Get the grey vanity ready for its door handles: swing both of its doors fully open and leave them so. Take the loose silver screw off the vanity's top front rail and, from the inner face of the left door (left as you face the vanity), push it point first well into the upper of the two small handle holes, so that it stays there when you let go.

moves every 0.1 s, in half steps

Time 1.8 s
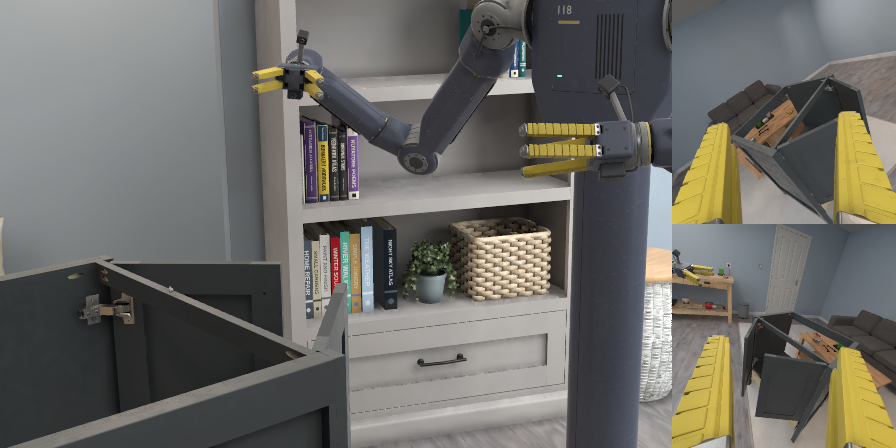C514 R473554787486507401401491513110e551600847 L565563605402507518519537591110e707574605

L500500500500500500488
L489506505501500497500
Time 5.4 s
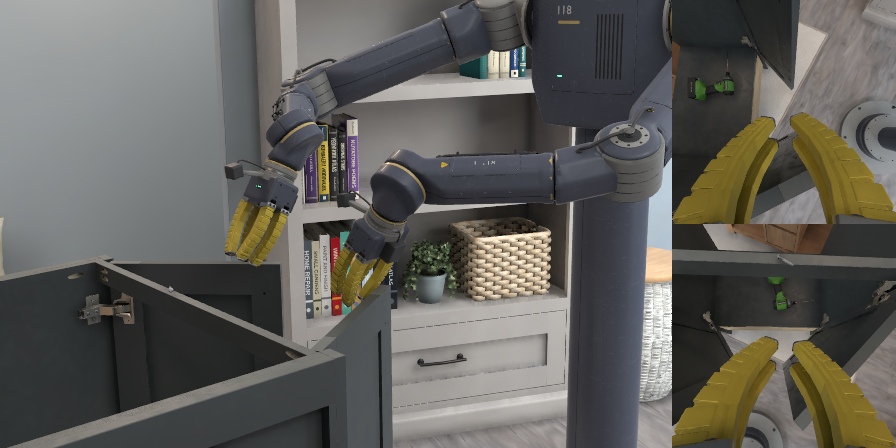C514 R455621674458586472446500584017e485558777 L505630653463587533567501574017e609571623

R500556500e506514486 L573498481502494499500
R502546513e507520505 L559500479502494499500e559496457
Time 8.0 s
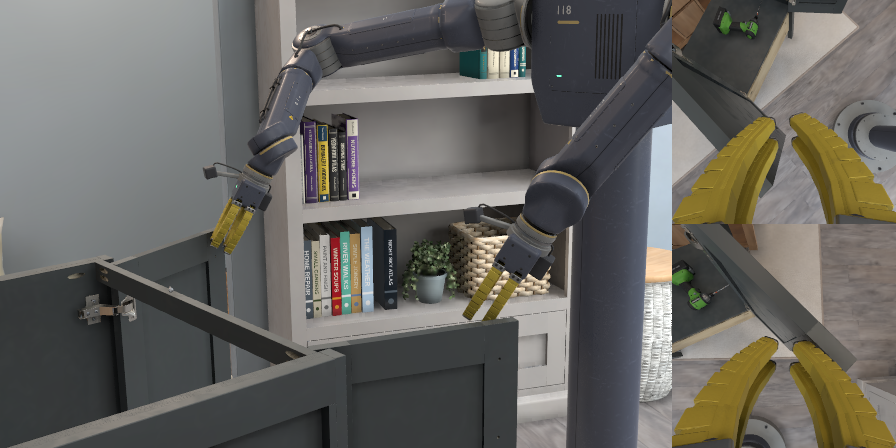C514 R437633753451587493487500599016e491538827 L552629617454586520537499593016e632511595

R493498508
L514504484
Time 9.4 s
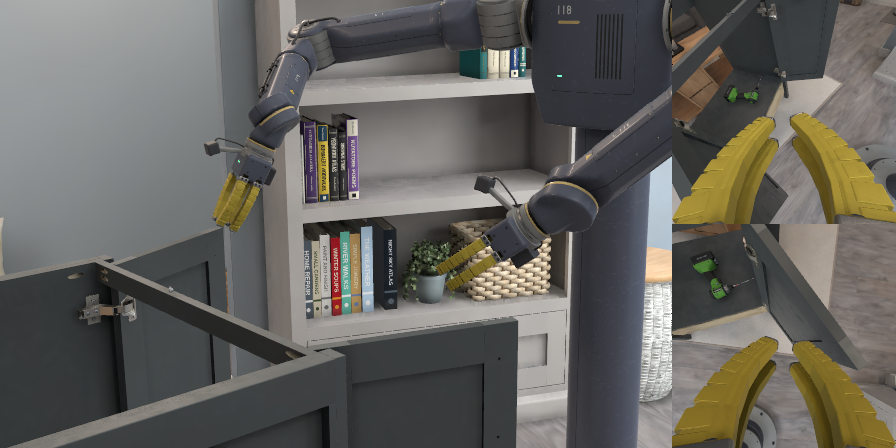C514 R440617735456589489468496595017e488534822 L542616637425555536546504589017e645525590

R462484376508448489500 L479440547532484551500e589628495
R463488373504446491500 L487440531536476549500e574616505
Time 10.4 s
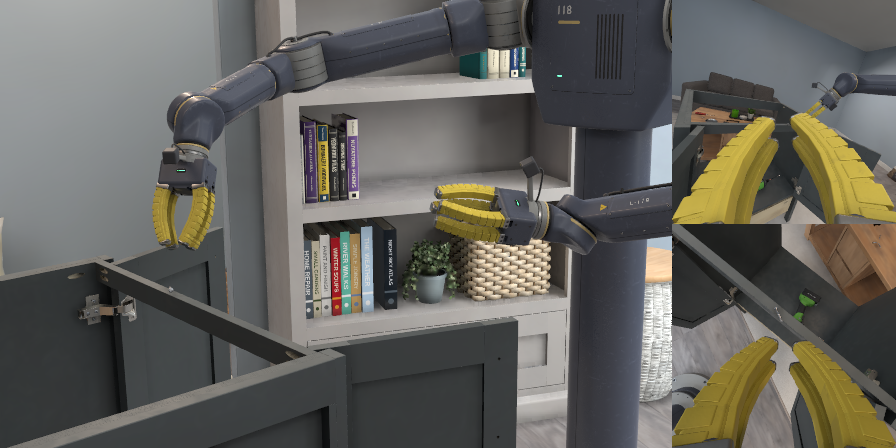C514 R428610667490585449403504526017e481541769 L538590641403481485494459591017e663574600

R494506386478458509500 L498474483538450523500e469592563
R496518408482470509500 L500480482538448519500e463594572
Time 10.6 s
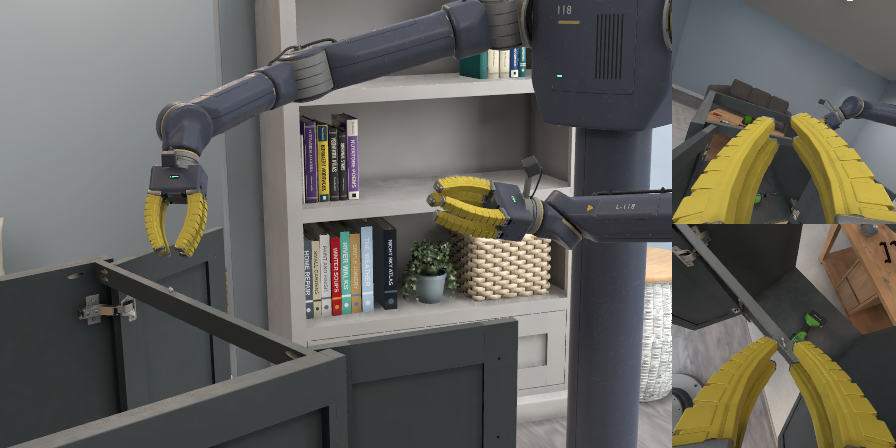C514 R427611655495581442401502511017e484545758 L538587639409477466482447583017e660583606

R498534434490482507500 L500488482538448514500e456592582
R497540459496492504500 L502496486541448511500e449590590
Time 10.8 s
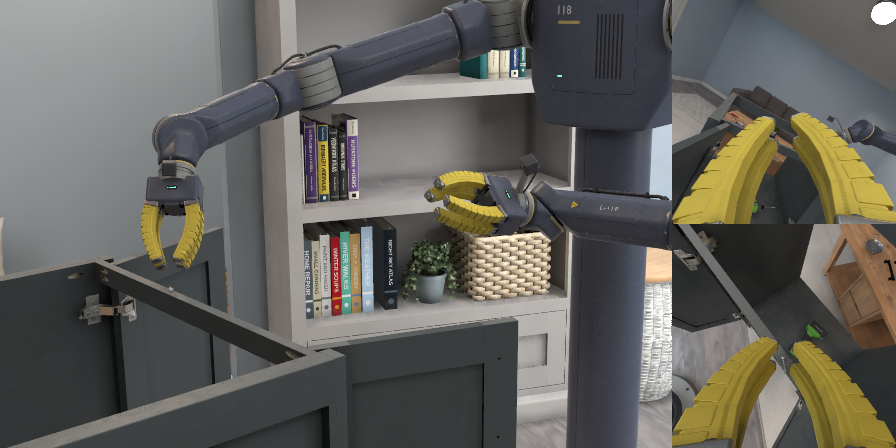C514 R427614649497579439400501506017e487548747 L538586637418479447471435570017e657591614

R497536477 L502504490542446508500e441586601
R499524489 L504510494542448504500
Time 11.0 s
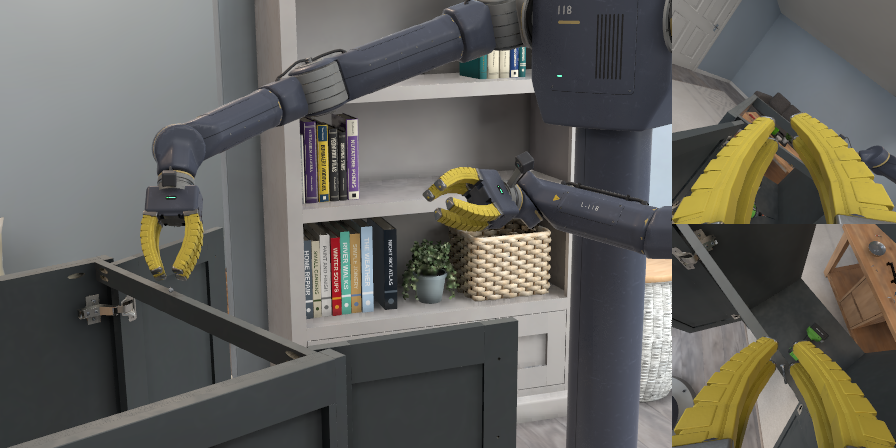C514 R427618647497579439400501505017e490551741 L539586636430487430461425553017e651600623

L505514497540452500500
L507516501535458498500
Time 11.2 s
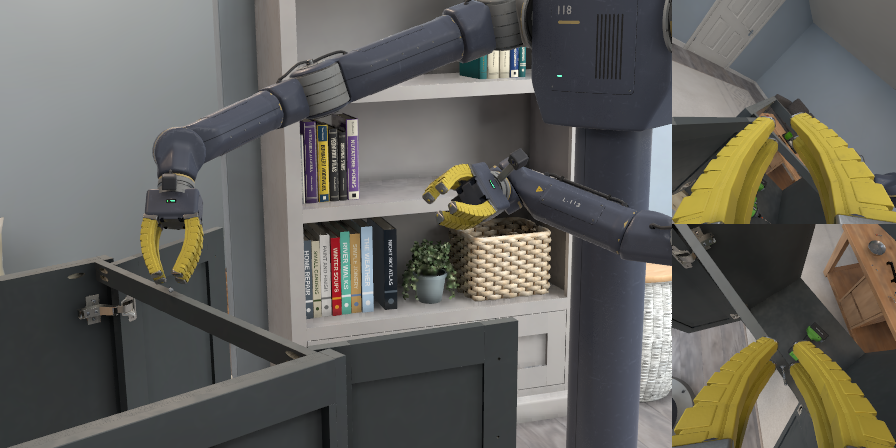C514 R427618647497579439400500506017e491551739 L539588636442498419454419536017e645607634

L506514504526470498500
L504510503517482498500
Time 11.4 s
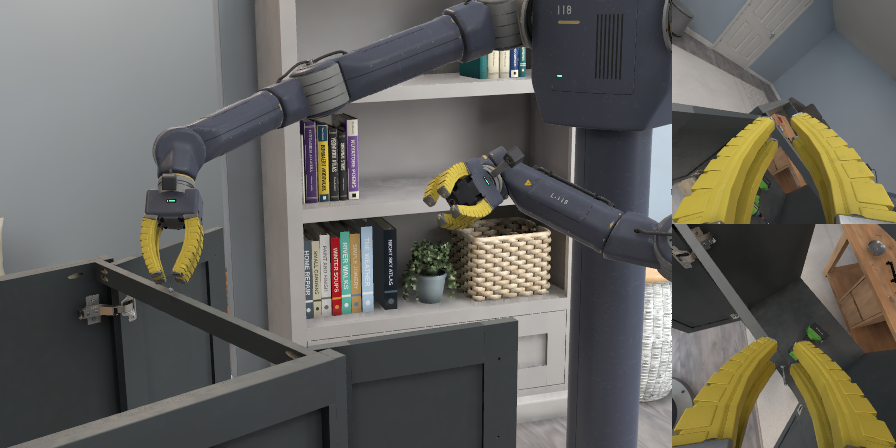C514 R427618647497579439400500506017e491551740 L540589636449505414450417525017e641611643

L502506499507490501500
hold
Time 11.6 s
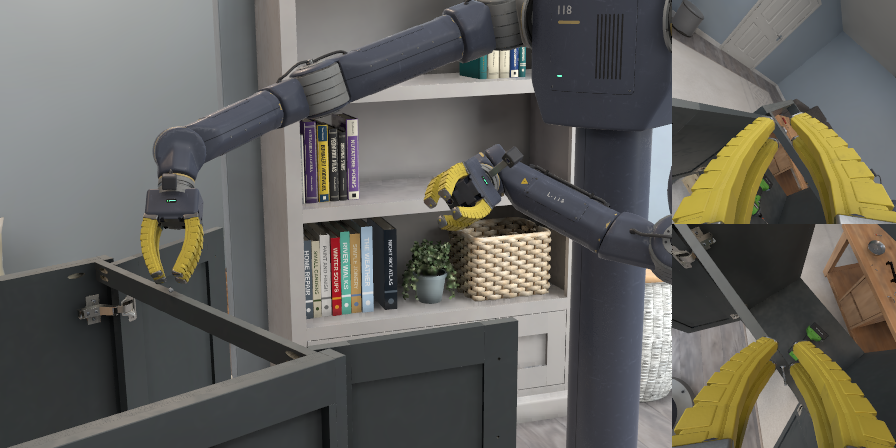C514 R427618647497579439400500506017e491551740 L540590636452507413450416522017e640612646

L499500503
R499500498
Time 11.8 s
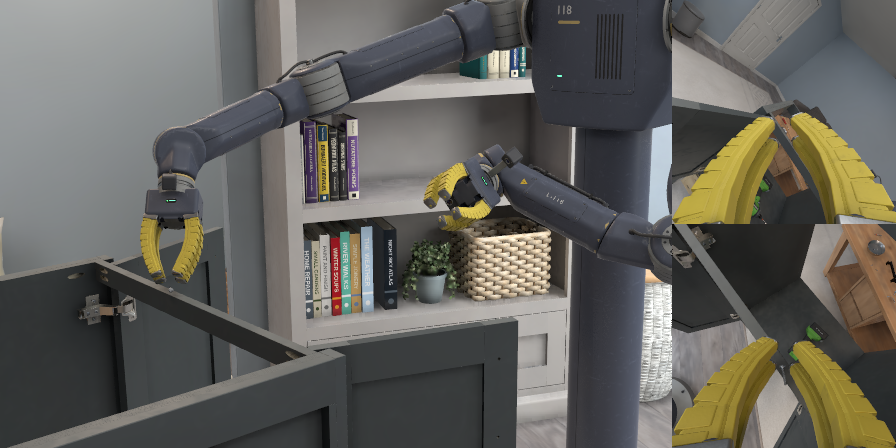C514 R427618647497579439400500506017e491551740 L540590636452506413450416522017e640613646

hold
hold
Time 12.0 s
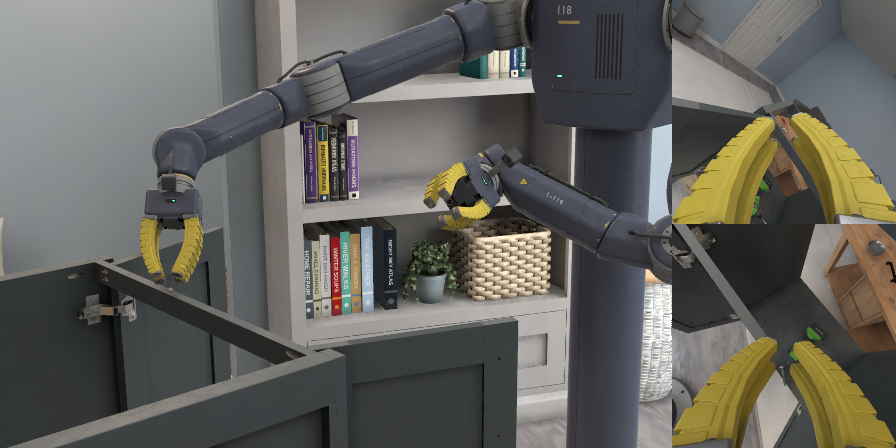C514 R427618647497579439400500506017e491551739 L540590636452506413450416522017e640613647

R499504498496498500483
R498508496491496500500
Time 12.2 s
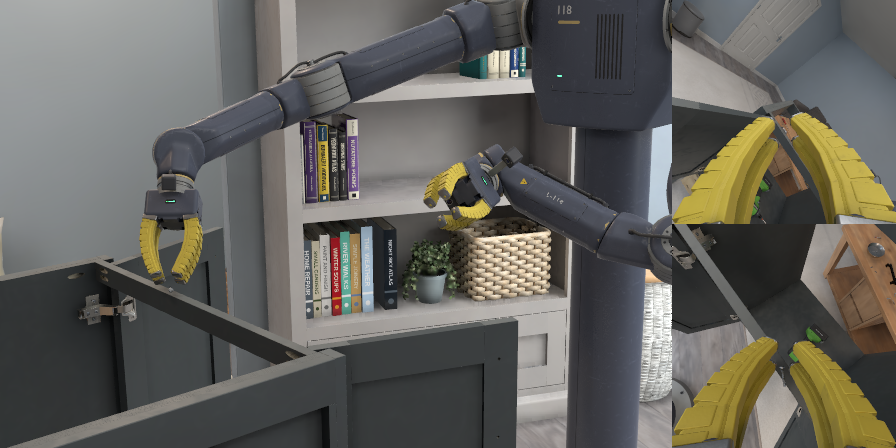C514 R427619647497578437400500505017e491551739 L540590636452506413450416522017e640613647

R498510496494496501500
R499510498
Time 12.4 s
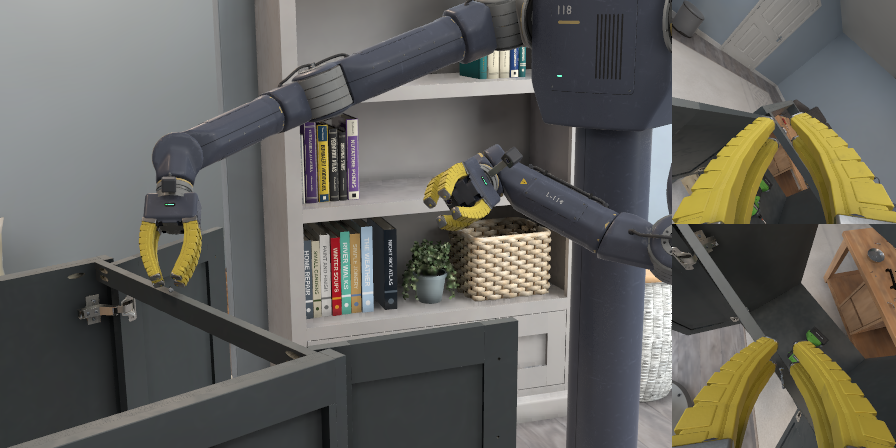C514 R426620646498577436400500503015e492553738 L540590636452506413450416522017e640613647

R502510499
R502510499
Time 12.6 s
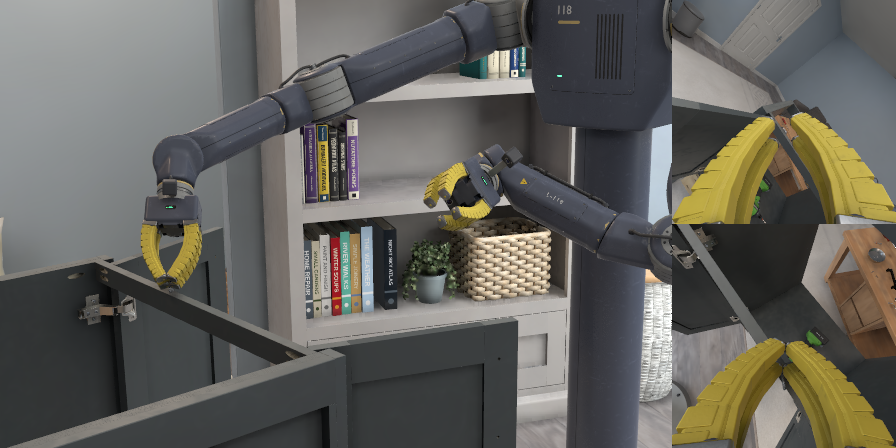C514 R427621646498577436400500503000e493553737 L540590636452506413450416522017e640613647

R500506500
R498506501500502500500
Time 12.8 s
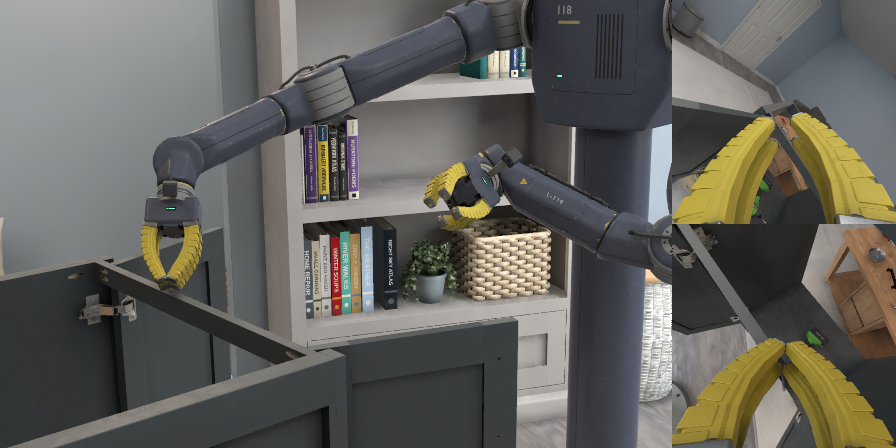C514 R427621646498577436400500503000e493553736 L540590636452506413450416522017e640613647

R492504502500514500500
R487504502500530500500
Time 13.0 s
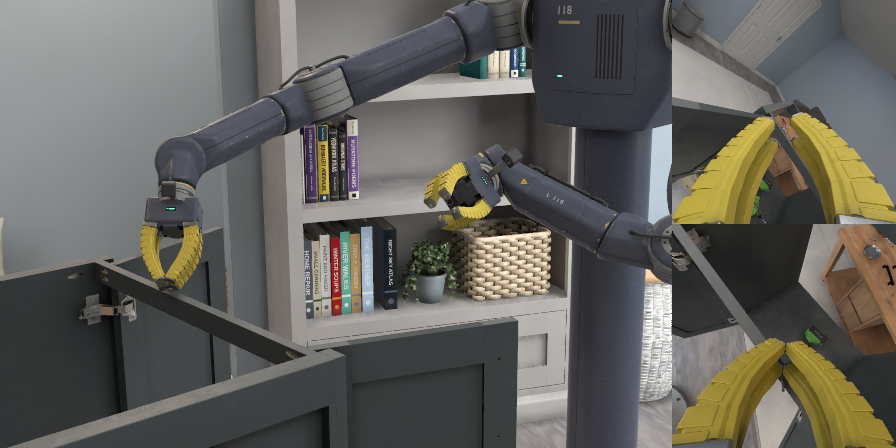C514 R426621646494577436400500510000e492554738 L540590636452506413450416522017e640613647

R486504503500538500500
R490504503500538500500
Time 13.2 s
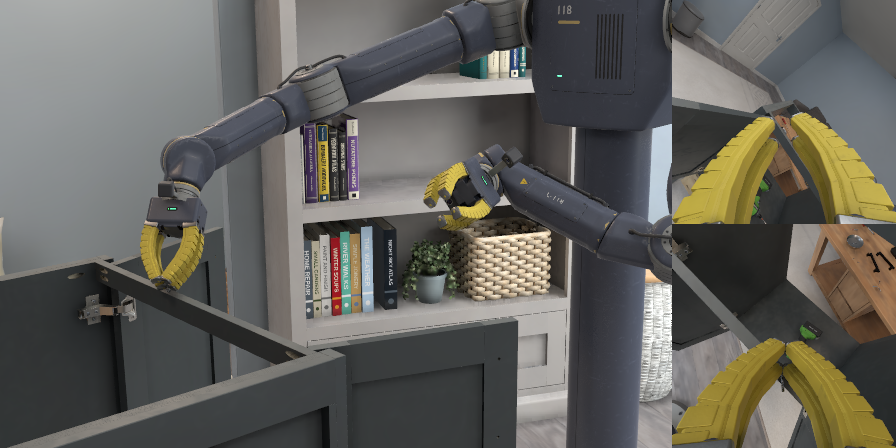C514 R424621646485577438403500524000e490554743 L540590636452506413450416522017e640613647

R490504503500538500500
R493504504500538500500
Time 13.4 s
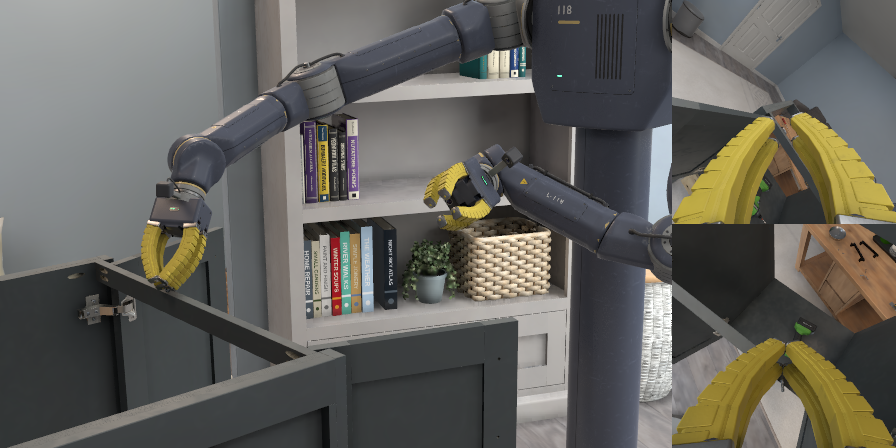C514 R424621646477577440407500537000e489553747 L540590636452506413450416522017e640613647

R495504503500538500500
R496504502500538500500
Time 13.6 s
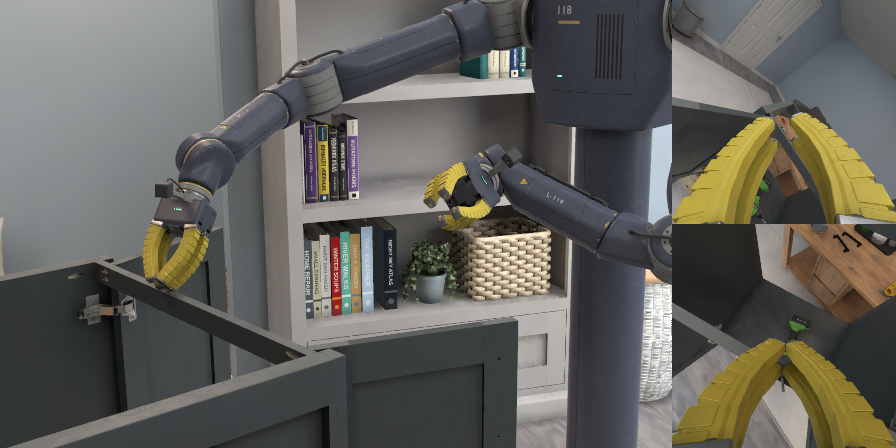C514 R423621647469577444413500549000e488551748 L540590636452506413450416522017e640613647

R497504504500538500500
R496504504500538500500
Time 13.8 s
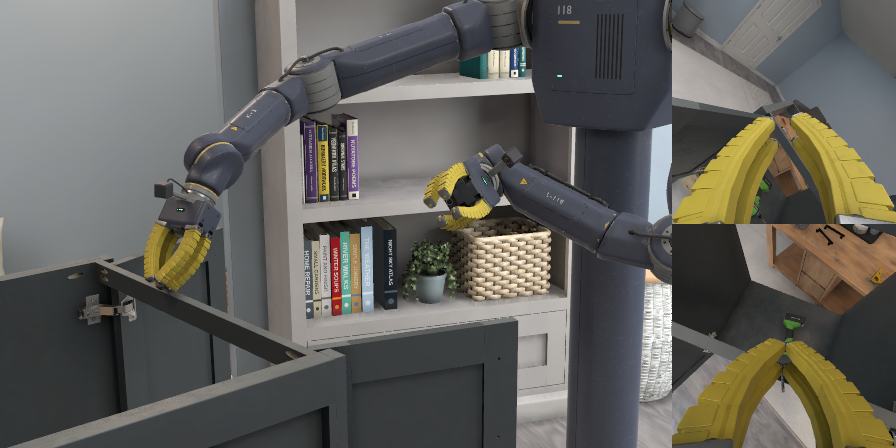C514 R423621647462577449420500560000e487550748 L540590636452506413450416522017e640613647

R496504504500538500500
R496504504501538502500
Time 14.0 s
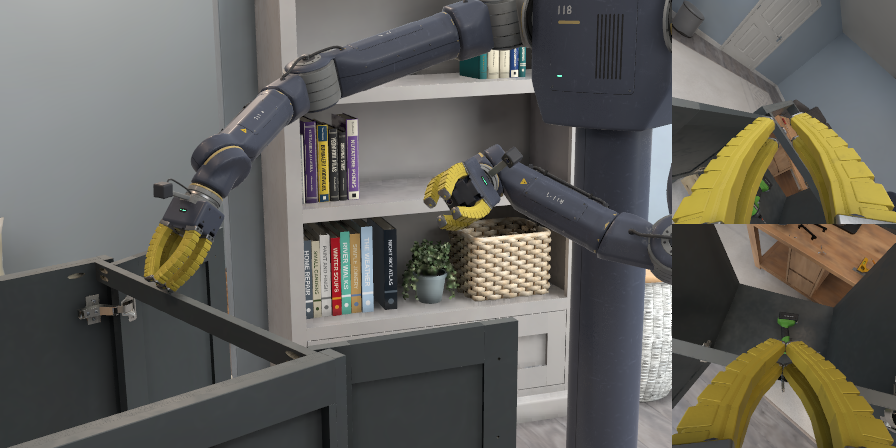C514 R423621647456577454429500570000e487549747 L540590636452506413450416522017e640613647

R497504504501538502500
R497504504500538500500
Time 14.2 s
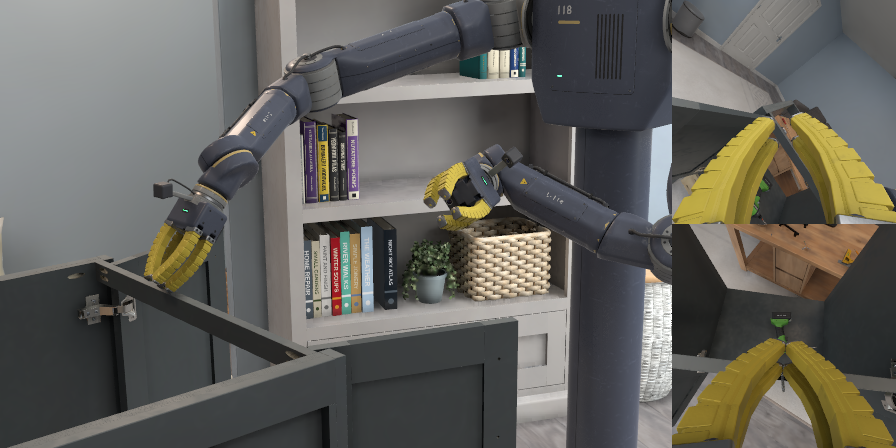C514 R422621648450577461439500579000e488548745 L540590636452506413450416522017e640613647

R497504504500538500500
R496502504500540500500
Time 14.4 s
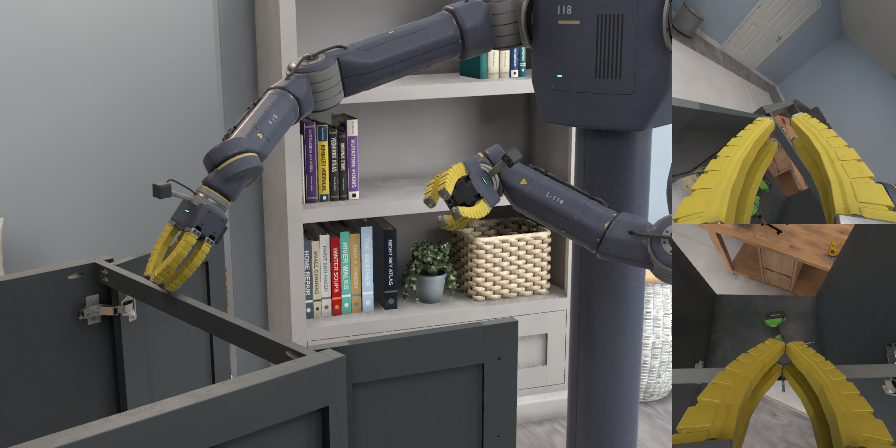C514 R422621648445577468450500586000e489548742 L540590636452506413450416522017e640613647

R498502505501540502500
R498502505501536502500
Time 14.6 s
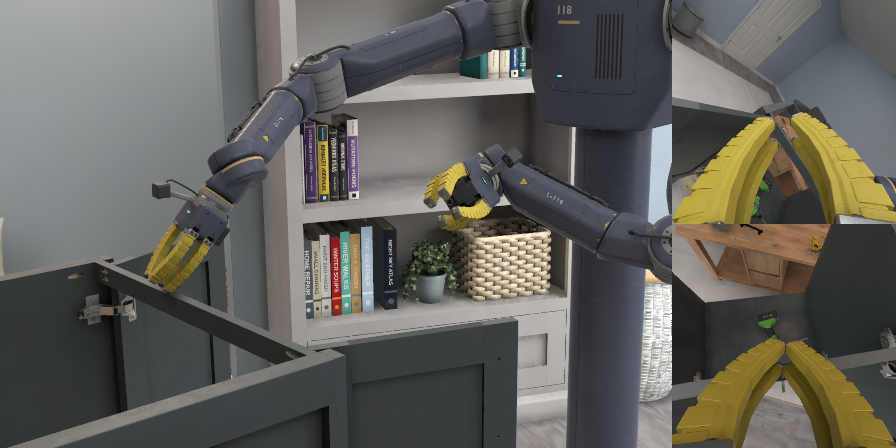C514 R422621649441577476462500593000e490548738 L540590636452506413450416522017e640613647

R499502503500522500500
R498504501500510500500
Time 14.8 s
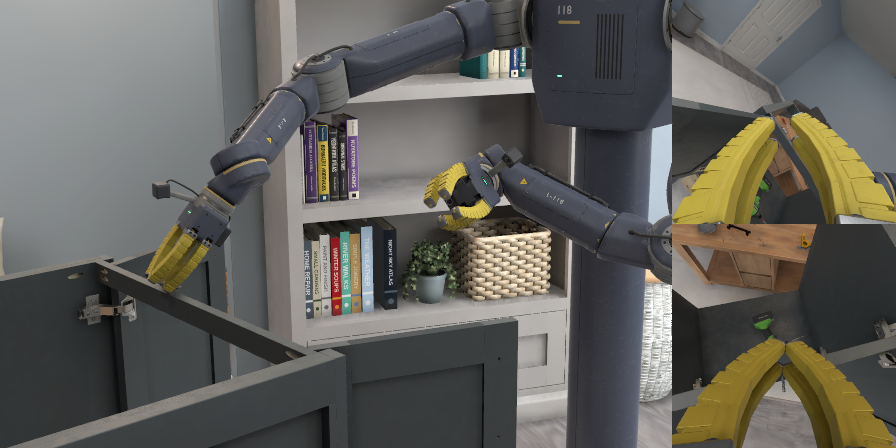C514 R422621649439577479468500595000e492548735 L540590636452506413450416522017e640613647

hold
hold
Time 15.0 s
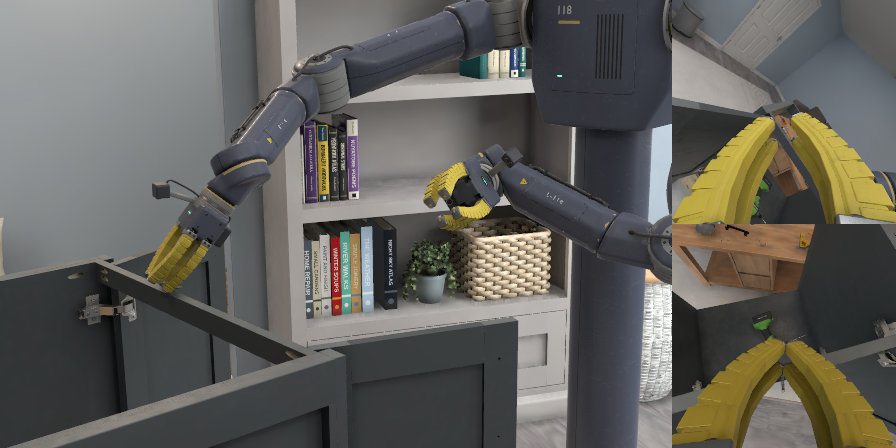C514 R422621649439577480469500595000e492548735 L540590636452506413450416522017e640613647

R501502497500488500500
R501502497500474500500
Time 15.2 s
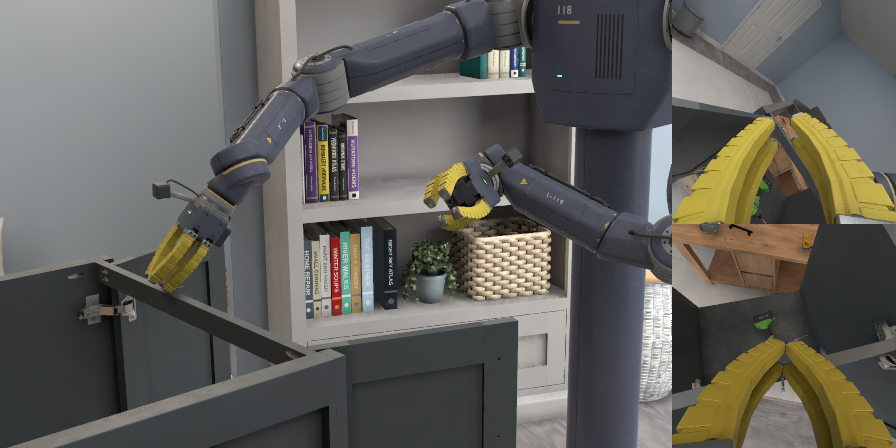C514 R422621648440577477464500593000e492548735 L540590636452506413450416522017e640613647

R501504497500468500500
R501504497500470500500
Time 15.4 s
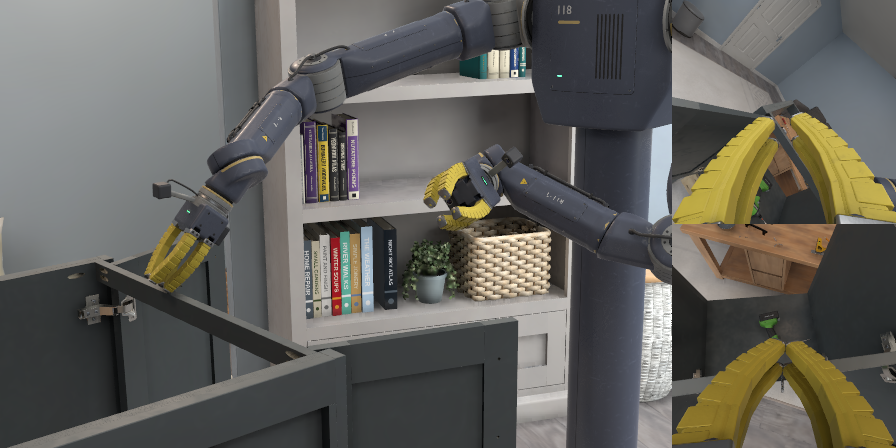C514 R422621648443577470454500589000e490548739 L540590636452506413450416522017e640613647

R504504498500480500500
R504504503
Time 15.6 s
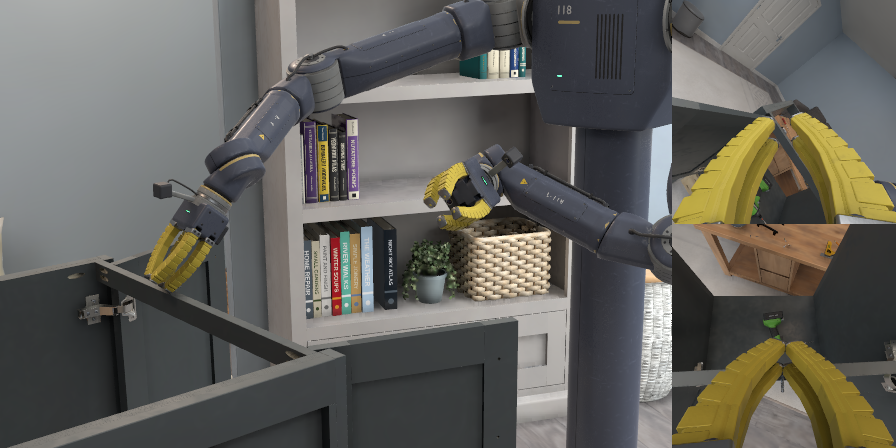C514 R422621648445577467449500586000e489548741 L540590636452506413450416522017e640613647

hold
hold
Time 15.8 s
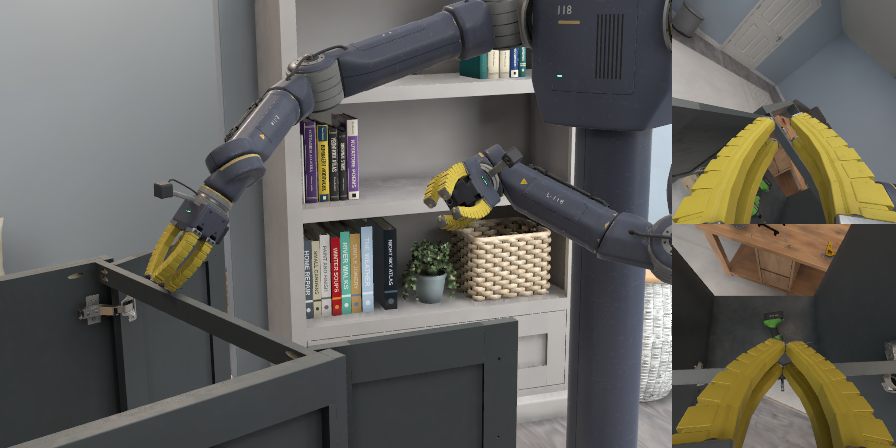C514 R422621648445577467449500586000e489548742 L540590636452506413450416522017e640613647

R501504502
hold
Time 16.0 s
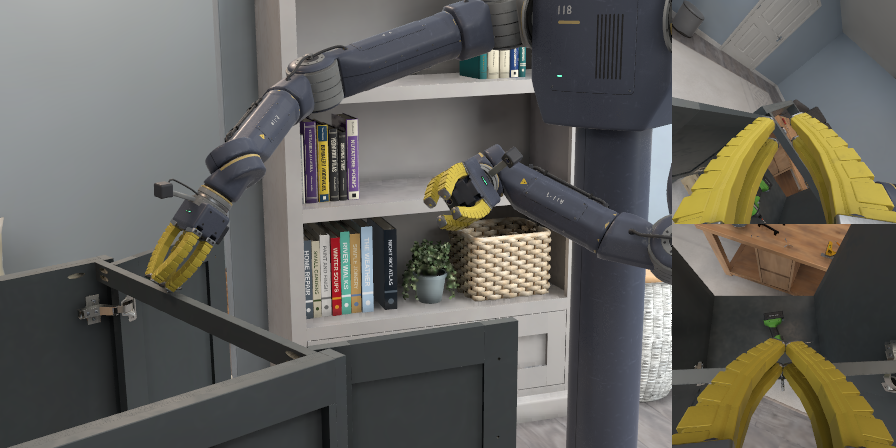C514 R422621648445577467449500586000e489548742 L540590636452506413450416522017e640613647

hold
R500502500
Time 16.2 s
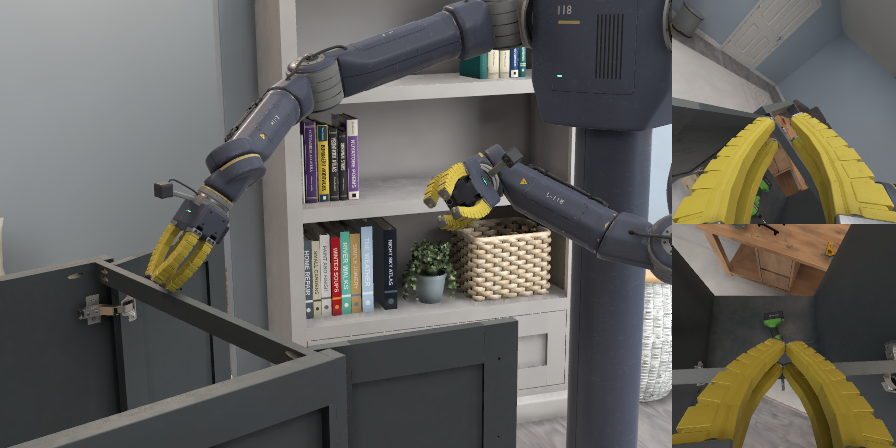C514 R422621648445577467449500586000e489548742 L540590636452506413450416522017e640613647

R500500500
R500498500
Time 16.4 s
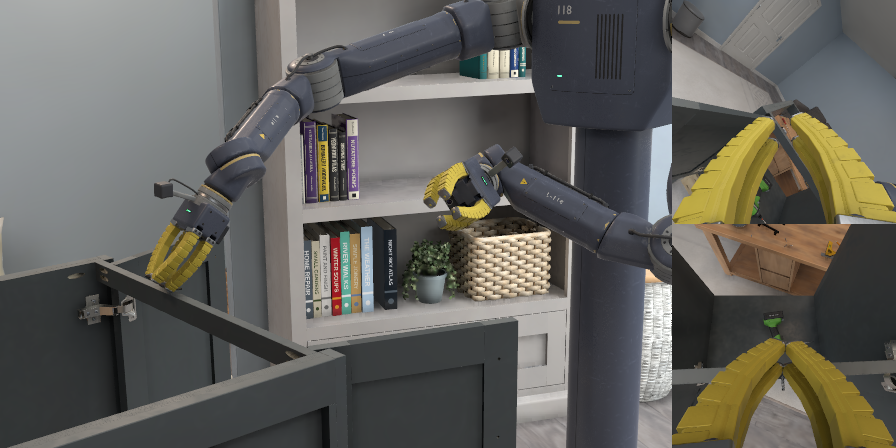C514 R422621648445577467449500586000e489548742 L540590636452506413450416522017e640613647

hold
R499496498
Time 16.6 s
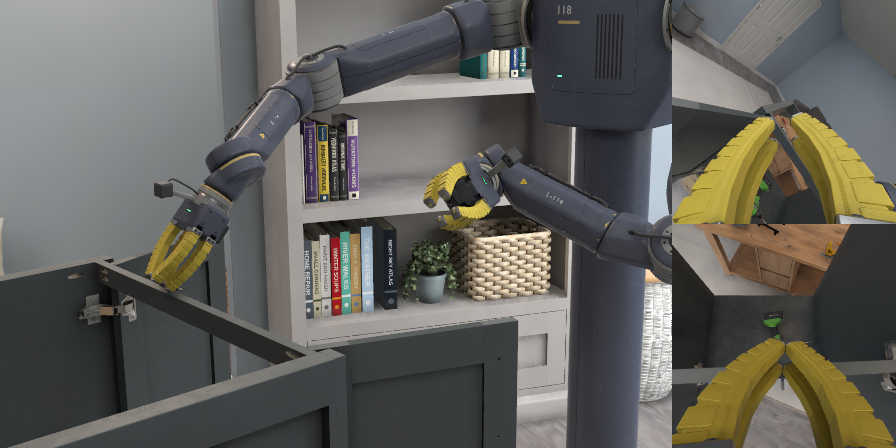C514 R422621648445577467449500586000e489548742 L540590636452506413450416522017e640613647

R499494498500500500509
R500492500
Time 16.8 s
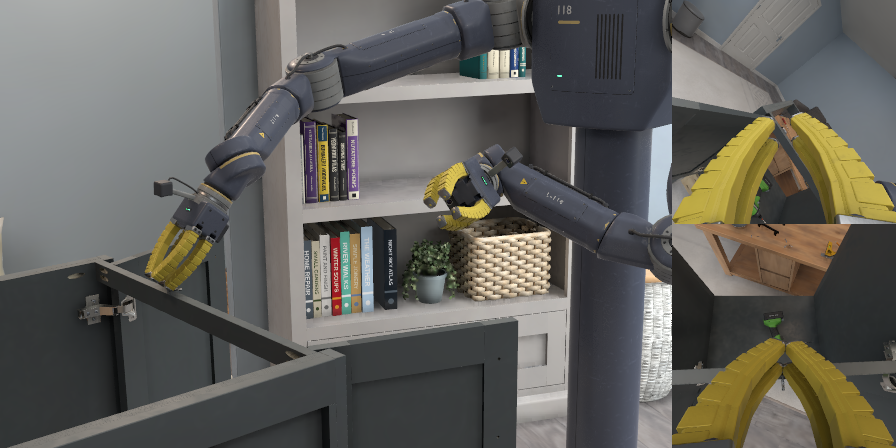C514 R422620648445577467449500586000e489548742 L540590636452506413450416522017e640613647

R504490504503498496516
R512490510508496489500
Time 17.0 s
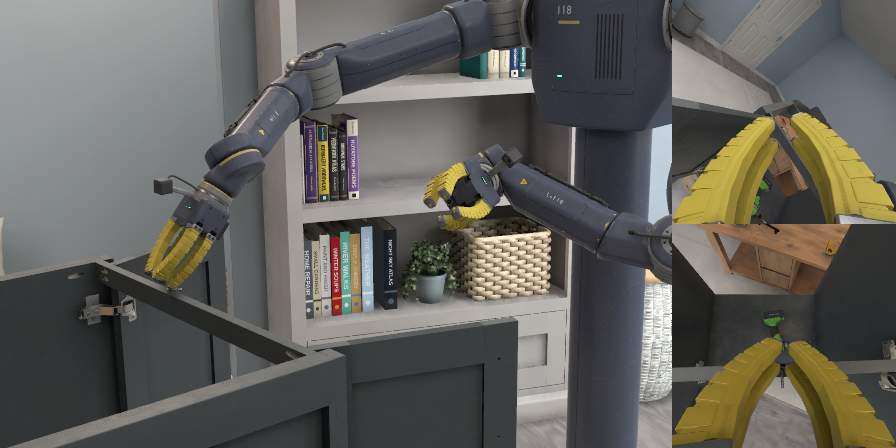C514 R423619649447578468448500585012e488547743 L540590636452506413450416522017e640613647

R518492513513494482500
R525500519518492473500
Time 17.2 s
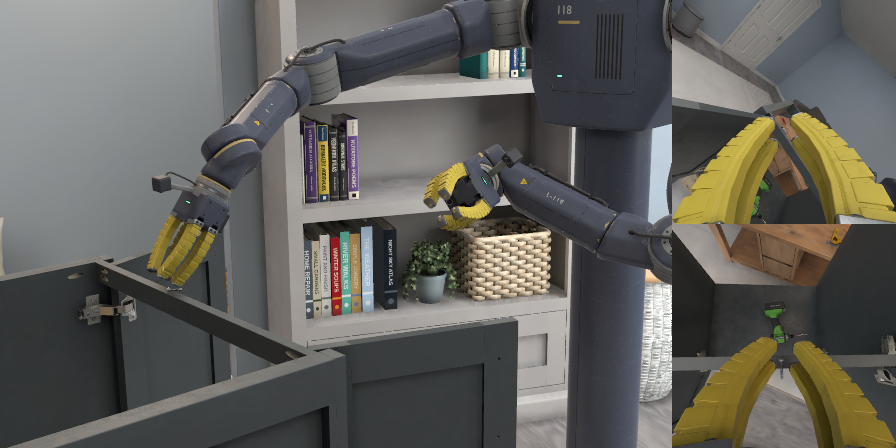C514 R425619650453583471446499584017e488545743 L540590636452506413450416522017e640613647

R530508525522492469500
R532516524523490466500
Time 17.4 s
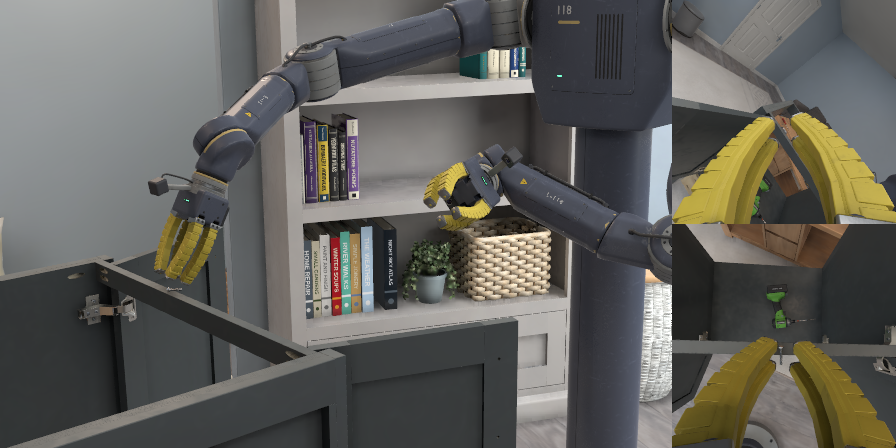C514 R428620653464590476443499582017e488543741 L540590636452506413450416522017e640613647

R533522521521490467500
R527526518520492472500
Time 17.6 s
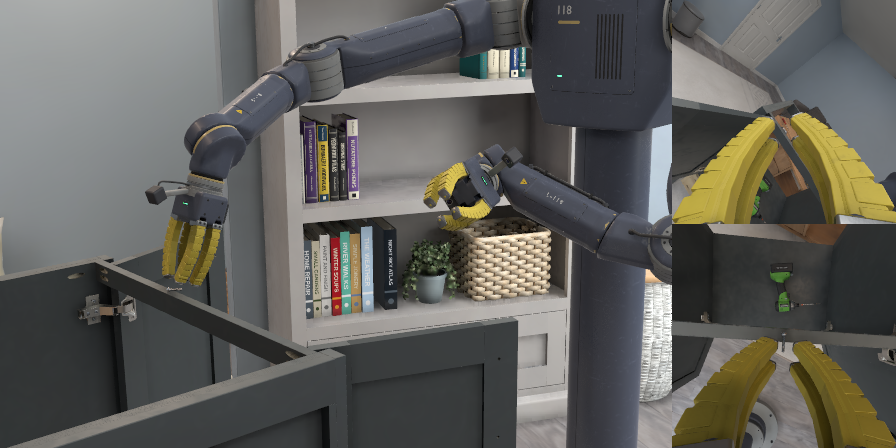C514 R432622655475595482440500580017e489543738 L540590636452506413450416522017e640613647

R519526515516494479500
R511526508509496487500
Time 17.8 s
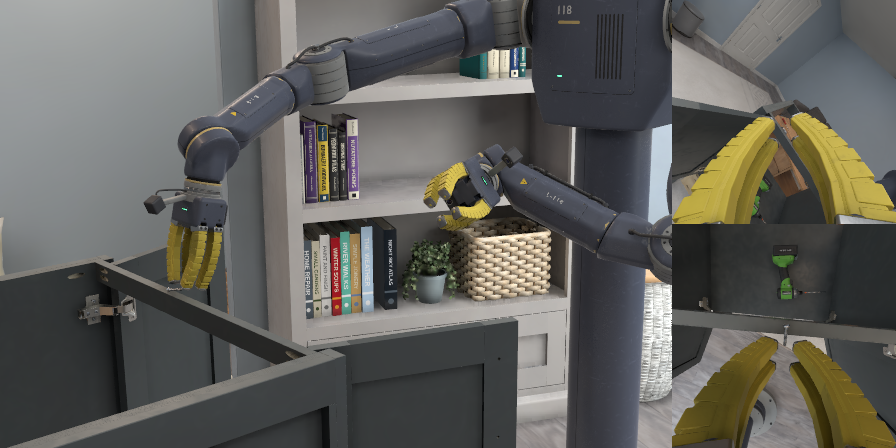C514 R433625656482597486438500579017e492544733 L540590636452506413450416522017e640613647

R504522503504498494500
R500514500
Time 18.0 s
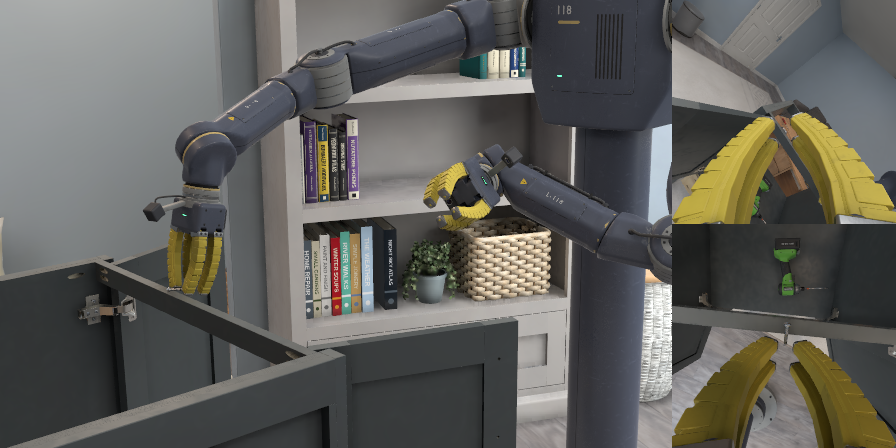C514 R434627657484598487438500578017e493545730 L540590636452506413450416522017e640613647

R497508499
hold
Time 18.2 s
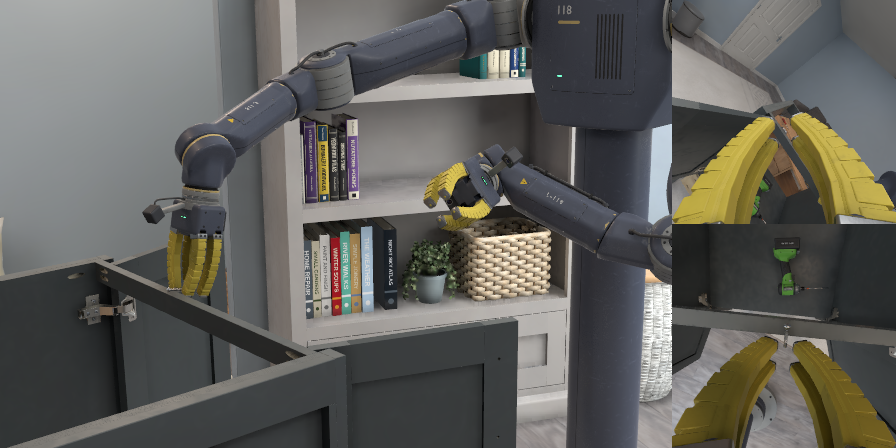C514 R433628657484598487438500578017e494546729 L540590636452506413450416522017e640613647

hold
hold
R498500496
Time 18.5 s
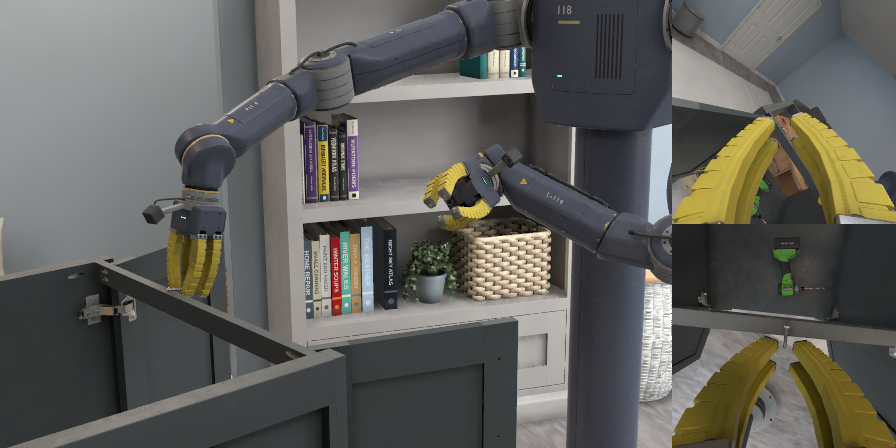C514 R433628657484598487438500578017e494546729 L540590636452506413450416522017e640613647

R496500496
hold
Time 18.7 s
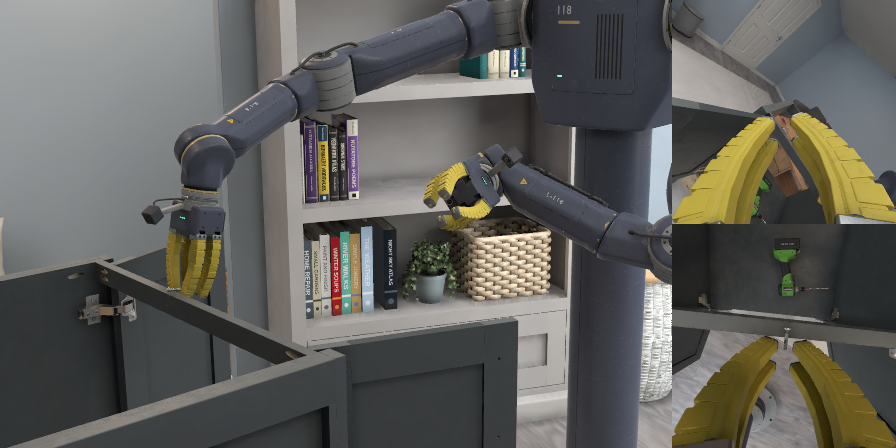C514 R433628656484598487438500578017e495546728 L540590636452506413450416522017e640613647

R497498499
hold
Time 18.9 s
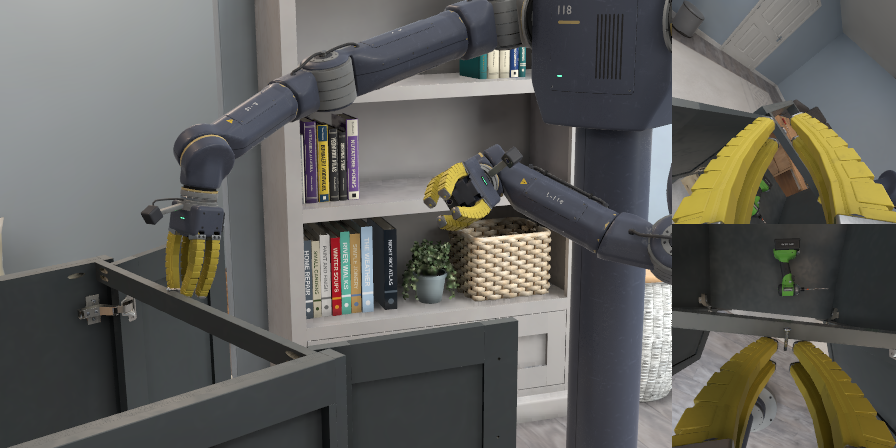C514 R433628656484598487438500578017e495546727 L540590636452506413450416522017e640613647

R499500498500500500483
hold
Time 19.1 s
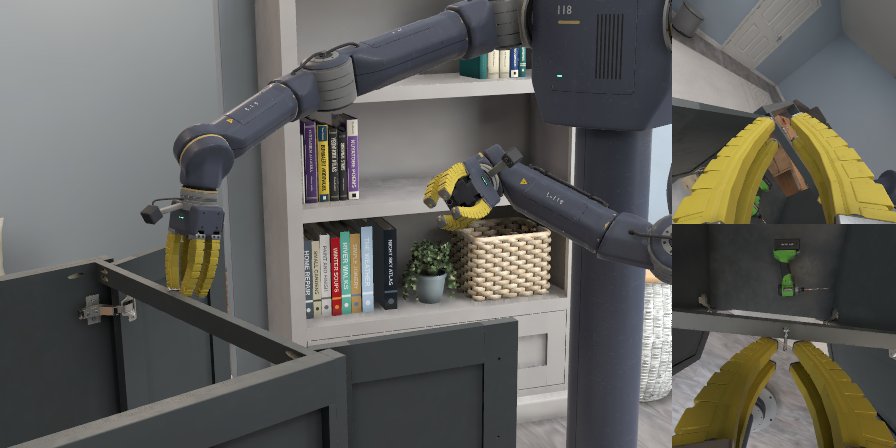C514 R433628656484598487438500579017e495546727 L540590636452506413450416522017e640613647

hold
hold
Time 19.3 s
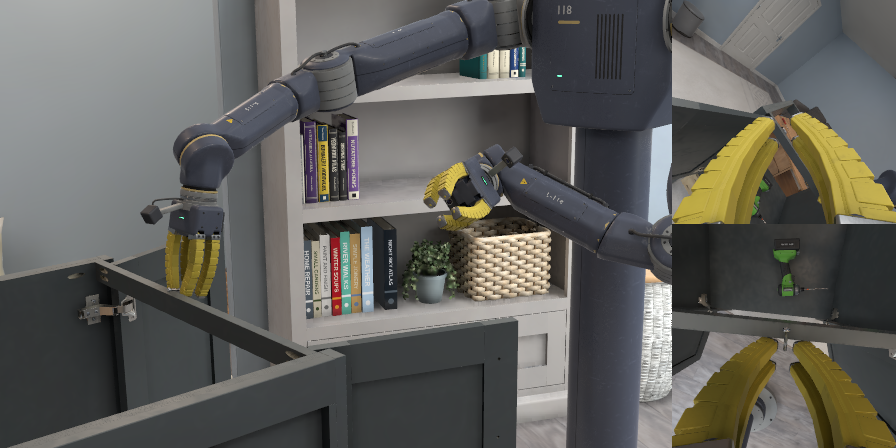C514 R433628656484598487438500579017e495546727 L540590636452506413450416522017e640613647

hold
R500500500
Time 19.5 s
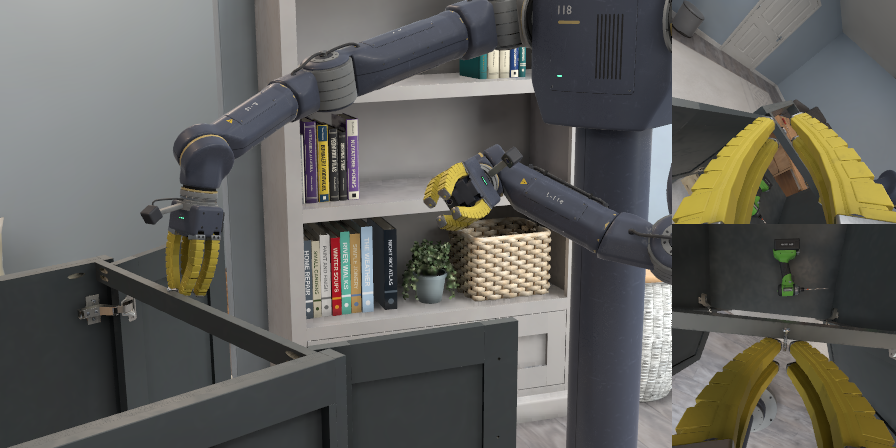C514 R433628656484598487438500579003e495546727 L540590636452506413450416522017e640613647

hold
hold
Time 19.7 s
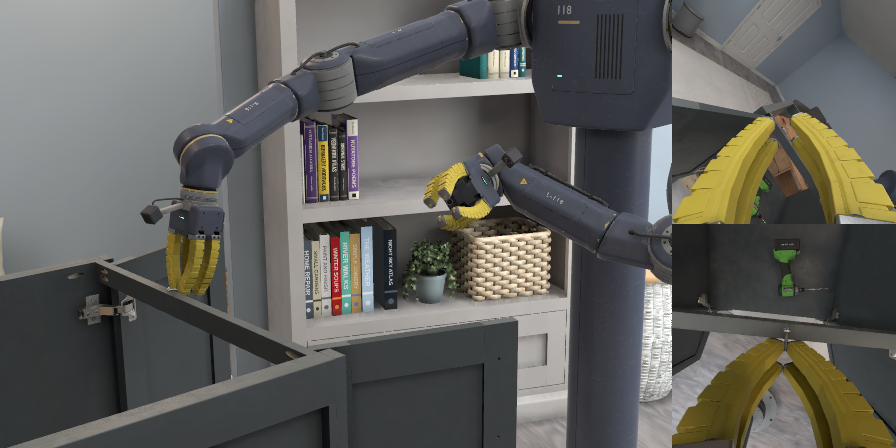C514 R433628656484598487438500578001e495546727 L540590636452506413450416522017e640613647

hold
R500500500
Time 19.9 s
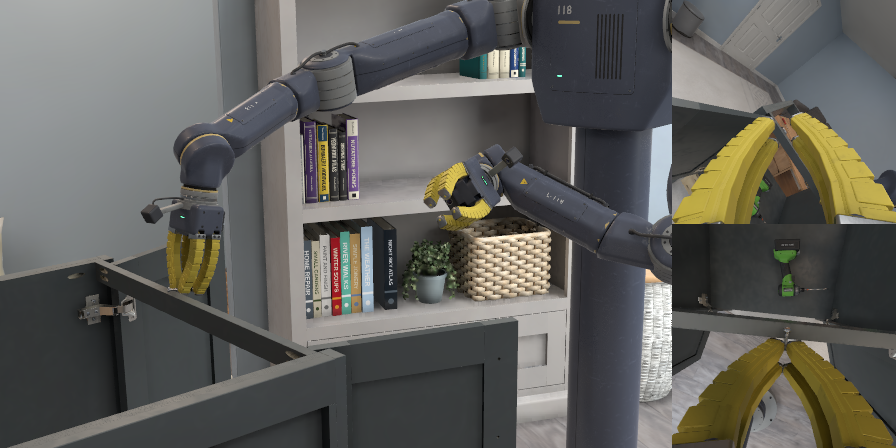C514 R433627656484598487438500578000e495546728 L540590636452506413450416522017e640613647

hold
hold
